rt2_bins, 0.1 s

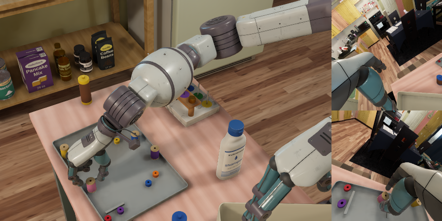R 875 -338 934, 0 0 -100, 98 -18 0, 22, tips 22 29 154, 23 87 154, 9 55 93. L 687 158 1330, 0 0 -100, -100 0 0, 119, tips 22 14 152, 30 -130 154, 6 -130 154. Base. Camera 1052 411 1886, -35 -64 -68, -88 47 2

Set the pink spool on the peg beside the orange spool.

0 128 128 126 128 128 128 208 128 128 128 128 128 128 128 128 128 128 128 128 128 128 128 0 128 128 128 128 128 128 128 128 128 128 128 128
